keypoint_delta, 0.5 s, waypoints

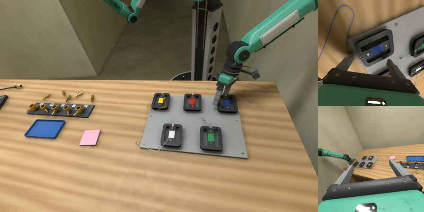R -364 181 982, 35 16 -92, -93 15 -33, 110. L 212 552 518, -23 95 -23, -61 -32 -72, 101. Camera 586, -10 74 67, 99 13 0

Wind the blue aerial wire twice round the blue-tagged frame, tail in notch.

R499500499502501502502500500 L492502513469504559499496482
